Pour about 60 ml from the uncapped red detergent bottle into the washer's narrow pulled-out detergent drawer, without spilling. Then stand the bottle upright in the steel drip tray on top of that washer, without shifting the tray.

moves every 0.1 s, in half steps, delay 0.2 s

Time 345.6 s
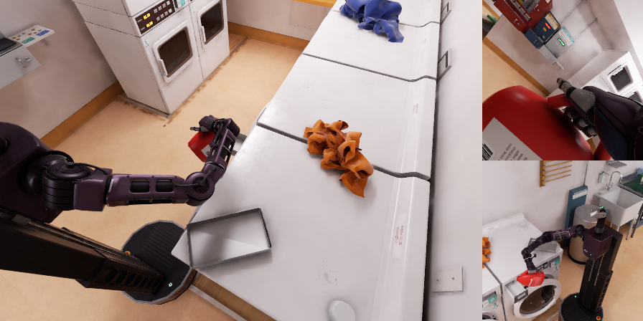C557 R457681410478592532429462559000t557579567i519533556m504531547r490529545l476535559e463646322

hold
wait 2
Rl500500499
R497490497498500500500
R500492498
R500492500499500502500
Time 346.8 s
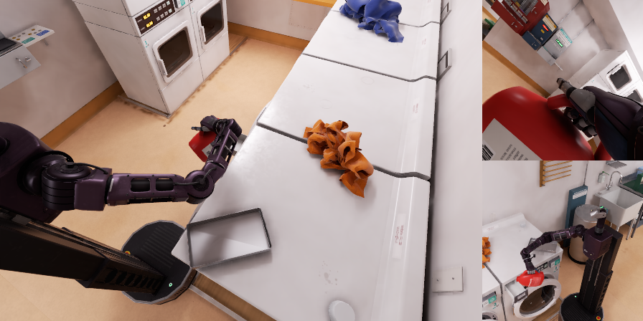C557 R458682411473591531430460560000t557579567i519533556m504531547r490529544l476535559e462647324

R500492498498500500500l500500499
hold
R497492497r500501498l500500499
hold
hold
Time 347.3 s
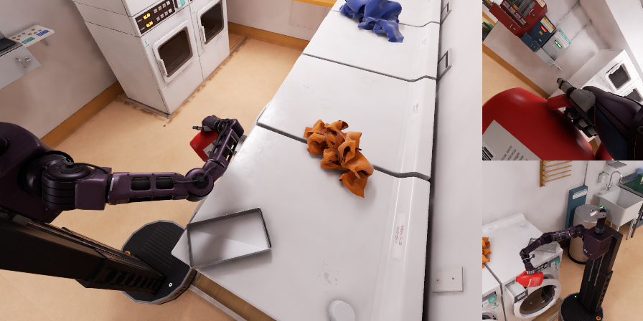C557 R459682411472591530431459560000t556579567i519533556m504531547r490529544l476535558e462647326

Rl500500499
hold
hold
Rr500501498l500500499
hold
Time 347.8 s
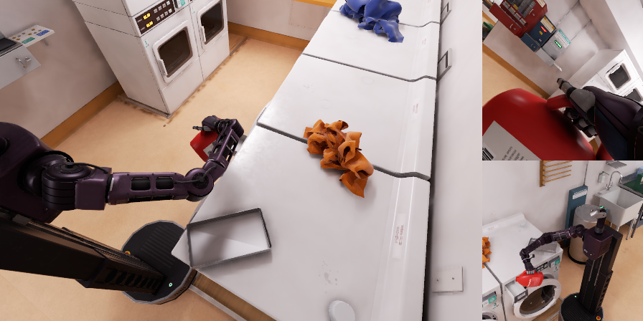C557 R459682411472591530431459560000t556579567i519533556m504531547r490529544l476535558e462647326

Ri500501496l500500499
hold
hold
R498490499496500501500r499501498l500500499
R500490500497500503500
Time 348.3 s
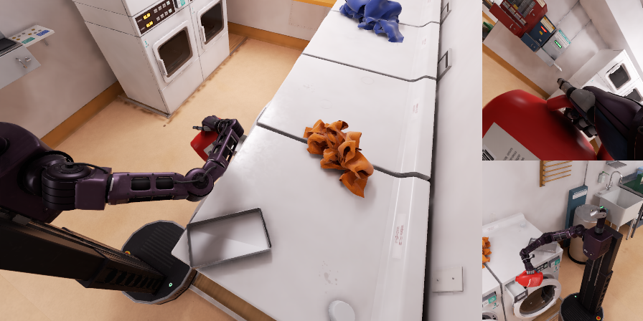C557 R459682411472591530431459560000t556580567i518532555m504531547r491529543l476535557e462647326

Ri500501496l500500499
hold
Rr500501498l500500499
Rl500500499
hold
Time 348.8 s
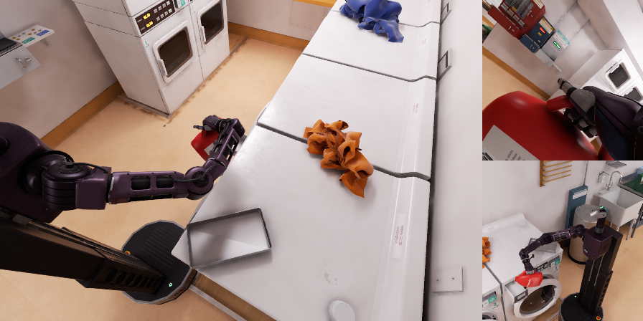C557 R459682411470591529432458560000t555580567i518532555m504531547r490529543l476535556e462647327

R495492497498500499500r500501498l500500499
hold
hold
Rl500500498
hold
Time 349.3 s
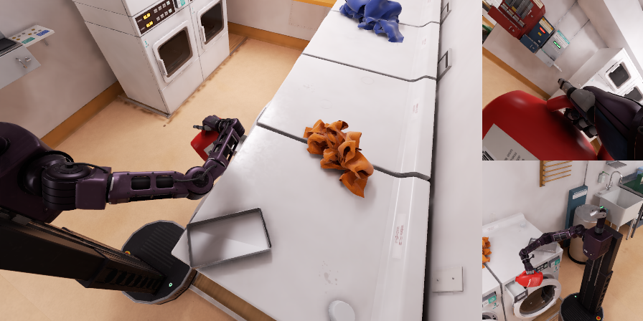C557 R459682411470591528432459561000t554581567i518532555m504530546r490529542l476535556e462647327

hold
hold
R498490499498500500500l500500499
R500490500498500500500
R498490499r500501498
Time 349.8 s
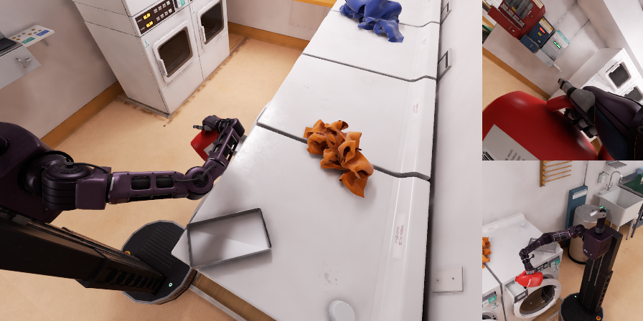C557 R459682411470591528432459561000t554581567i518531555m504530546r490529542l476535554e462647327

R498490499498500499500l500500498
hold
R497492497i500501496
hold
hold
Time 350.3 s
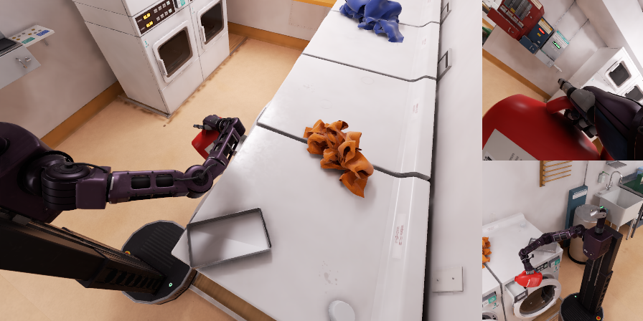C557 R459682411469591527432459561000t554581567i518531555m504530546r490529542l476534554e462646328

hold
hold
Rl500500498
hold
hold
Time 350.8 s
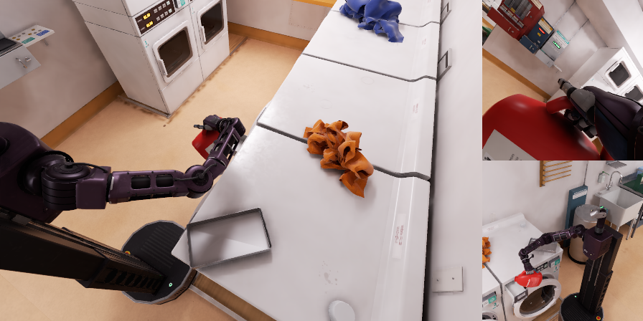C557 R459682411468591527432459561000t554581567i518531554m504530546r490529542l476534555e461646328

hold
R500490498498500500500
R498490499497500503500
hold
hold
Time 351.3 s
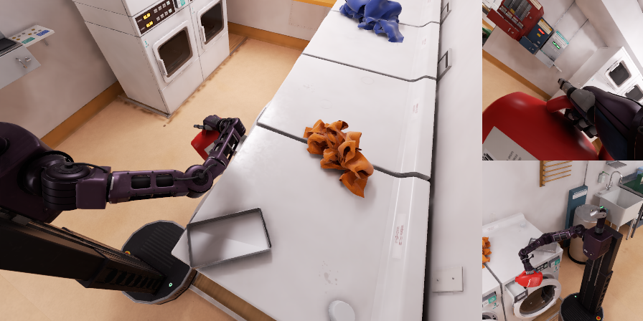C557 R460682411468591526433458561000t554581567i518531554m504530546r490529542l476534554e461646329

hold
hold
Ri501501496
hold
Rl500500498
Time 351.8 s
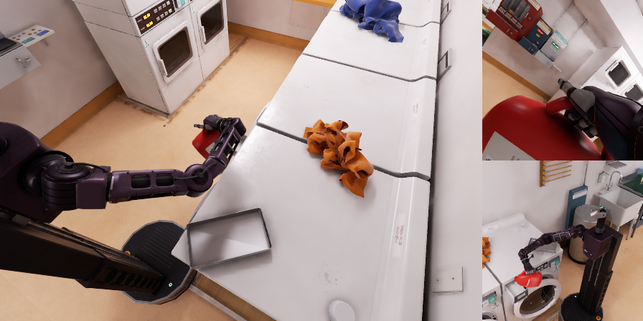C557 R459682411467591526433458561000t554581567i518531554m504530546r490529542l477534554e461646329

hold
hold
hold
R497492497498500500500
R497490497497500503500
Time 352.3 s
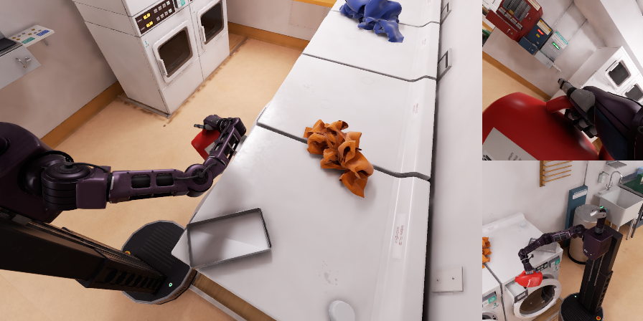C557 R459682411467591526433458562000t554581567i519531553m504530546r490529541l477533553e461646329

hold
hold
hold
R498492499
Rl500500498
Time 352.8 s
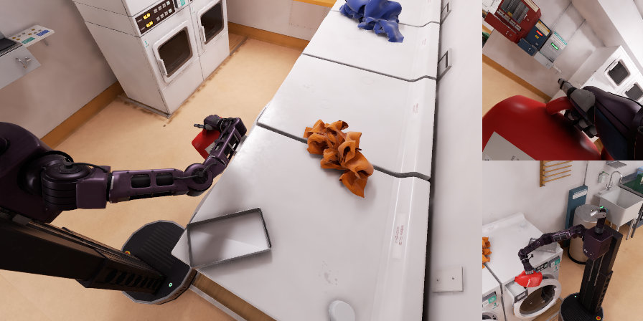C557 R459682411465590525434457562000t554581567i519531553m504530546r490529542l477533553e461646330

hold
hold
hold
hold
hold
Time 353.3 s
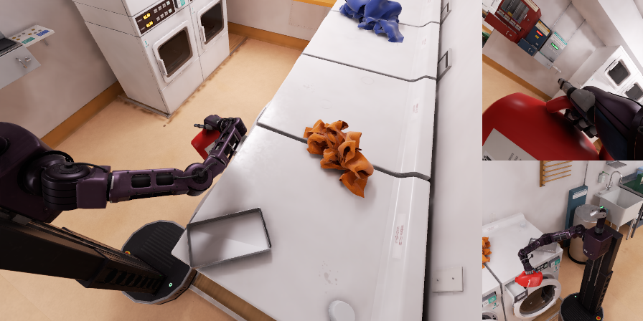C557 R459682411465590525434457562000t554580567i519530553m504530546r490529541l477533553e461646330

hold
hold
hold
R497490497498500500500
R497490497496500501500
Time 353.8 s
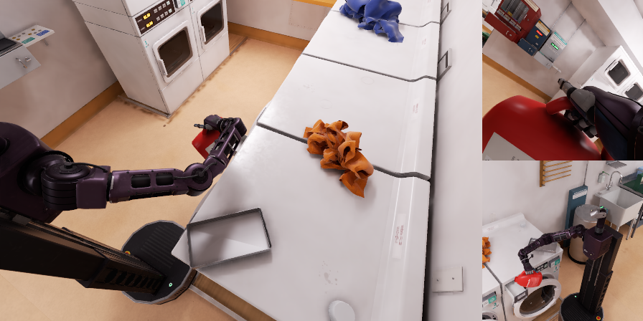C557 R459682411465590525434457562000t554581567i519530553m504530546r490529542l477532553e461646330

hold
hold
hold
hold
hold
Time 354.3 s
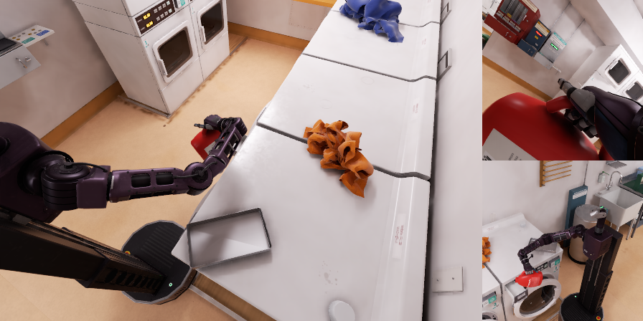C557 R459682411464590524435457563000t554580567i519530553m504530546r490529542l477533552e461646330

hold
hold
Rl500500498
hold
hold
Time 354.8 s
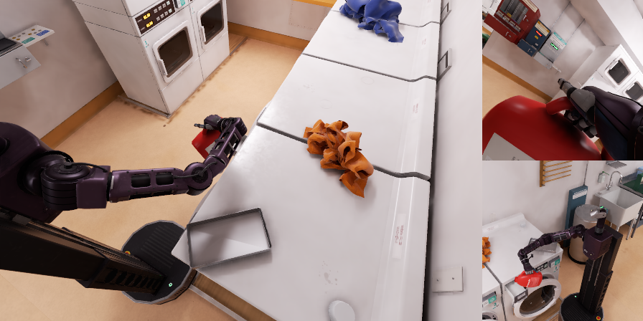C557 R459682411464590524435457563000t554581567i519530553m504530546r490529542l477532553e461646330

hold
hold
R495490495497500503500l500500498e503492503
R495490497497500503500e503490505
Re503492503
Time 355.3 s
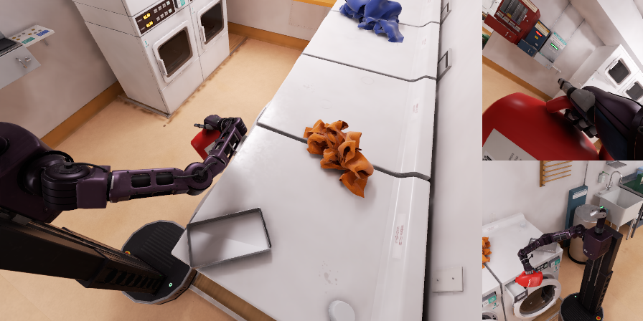C557 R459682411464590523435457563000t554580567i519530553m504530546r490529541l477532552e461646330

hold
hold
hold
hold
hold
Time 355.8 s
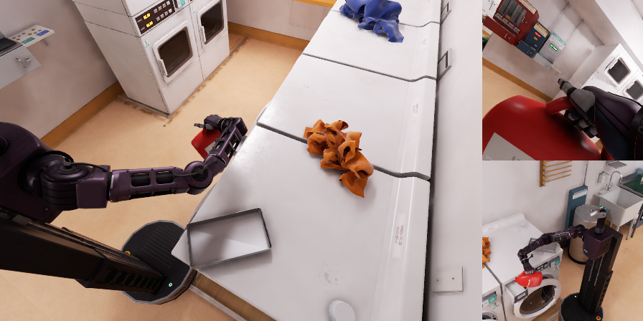C557 R459682411462590522435457563000t554581567i519530553m504530546r490529542l477531552e461645331

hold
hold
hold
hold
Rl500500498
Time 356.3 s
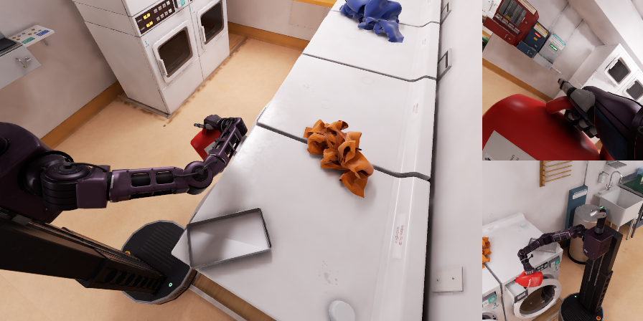C557 R459682411462590523435457563000t554580567i519530553m504530546r490529542l477531551e461645331

hold
hold
R497490497498500500500
R495490495497500503500e503490505
Re503492505
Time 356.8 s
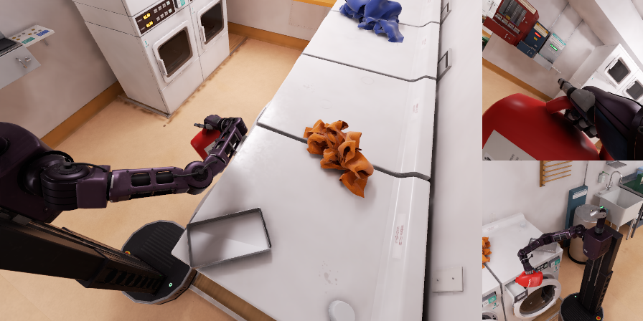C557 R459682411462590522436457563000t554580567i519530553m504530546r490529541l477531550e461645331

hold
hold
hold
hold
hold
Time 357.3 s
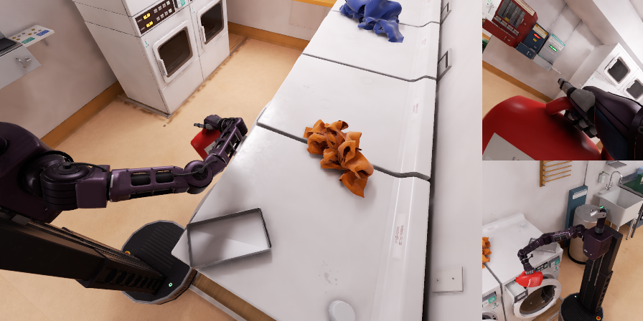C557 R459681411460589521436456564000t554580567i519530553m504530546r490529542l477530551e461645331

Rl500500498
hold
hold
hold
hold
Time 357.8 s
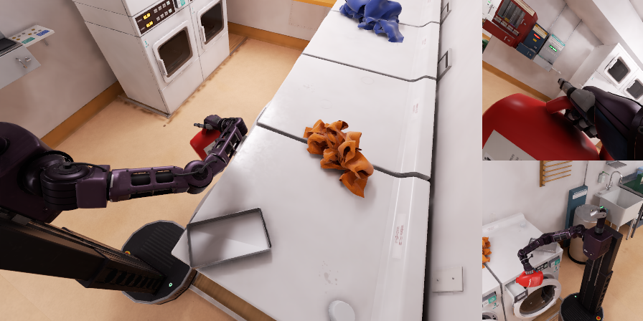C557 R459681411460589522436456564000t554580567i519530553m504530546r490529541l477530550e461645331

hold
hold
hold
hold
hold
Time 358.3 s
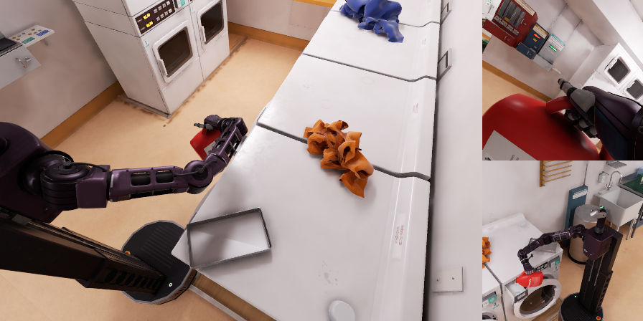C557 R459681411460589521436456564000t554580567i519530553m504530546r490529541l477530549e461645331

Rl499501498
hold
hold
R497492497498500500500
hold
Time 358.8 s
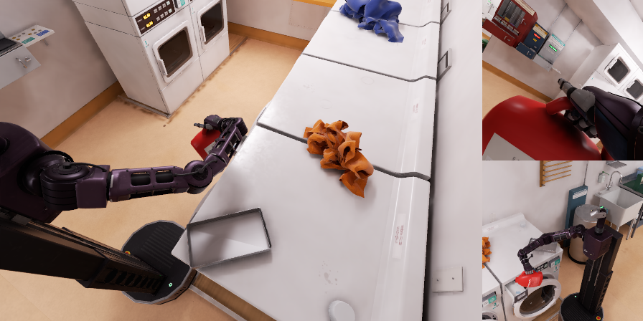C557 R459681411460589521436456564000t554580567i519530553m504530546r490529542l477530549e461645331

hold
R498490499498500499500
hold
hold
Ri500502497
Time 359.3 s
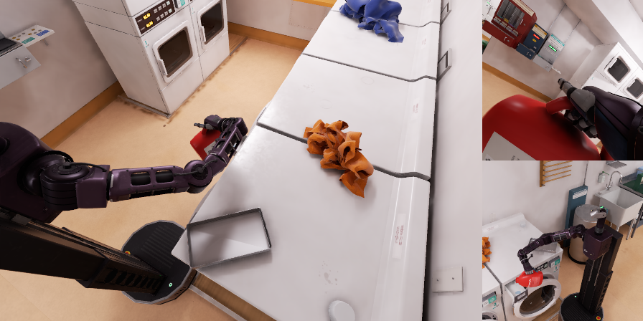C557 R459681411460589520437457564000t554580567i519530553m504530546r490529542l476530549e461644332

hold
hold
hold
hold
hold
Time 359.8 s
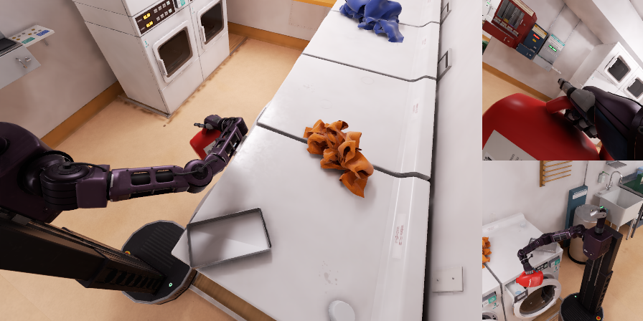C557 R459681411460589520437457564000t554580567i519530553m504530546r490529542l476530549e461645332

hold
hold
hold
hold
hold
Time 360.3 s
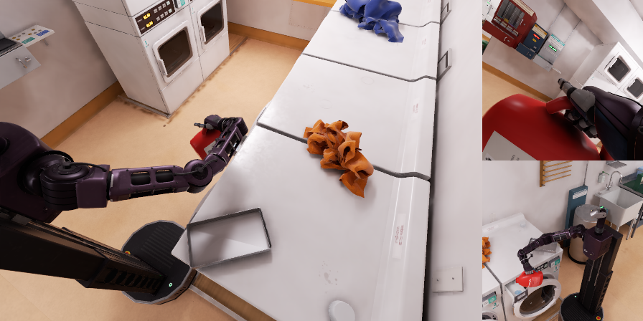C557 R459681411460589520437457564000t554580567i519530553m504530546r490529542l476530549e461645332

hold
hold
Re502494501
R495490497498500500500e505490503
R497490497498500500500e503492503
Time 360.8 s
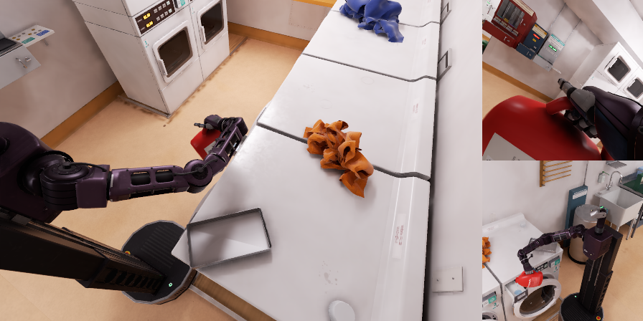C557 R459682411459589520437457564000t554580567i519530553m504530546r490529542l476530549e461644332

Re502494501
hold
hold
hold
hold
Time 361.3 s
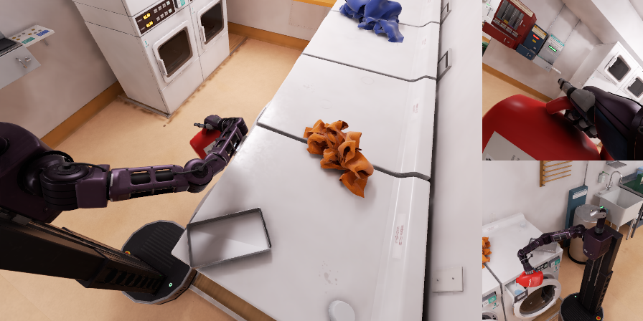C557 R459681411459589520437457564000t554580567i519530553m504530546r490529542l476530549e462644332

hold
hold
hold
hold
hold
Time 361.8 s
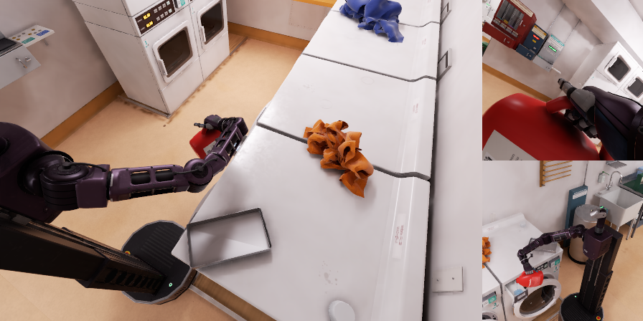C557 R459681411459589520437457564000t554580567i519530553m504530546r490529542l476530549e462644332

hold
hold
hold
hold
hold
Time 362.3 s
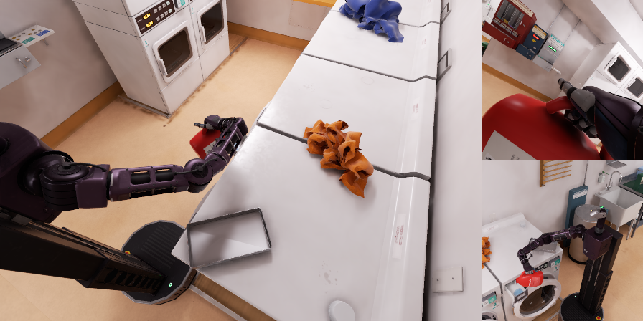C557 R459681411459589520437457564000t554580567i519530553m504530546r490529542l476530549e462644332

hold
hold
hold
hold
hold
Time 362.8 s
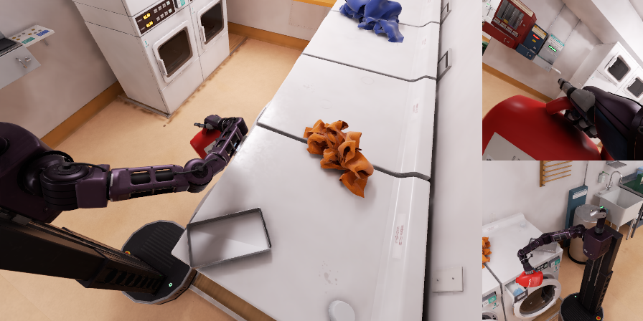C557 R459681411459589519437457564000t554580567i519530553m504530546r490529542l476530549e462644332

hold
hold
R495490497498500500500
R495490497497500503500
hold
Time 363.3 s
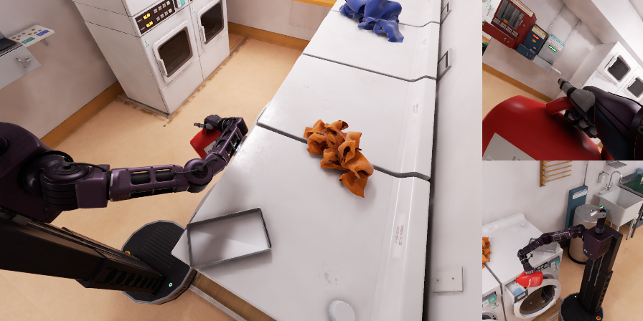C557 R459681411458589519437457565000t554580567i519530553m504530546r490529542l476530549e462644332

hold
hold
hold
hold
hold
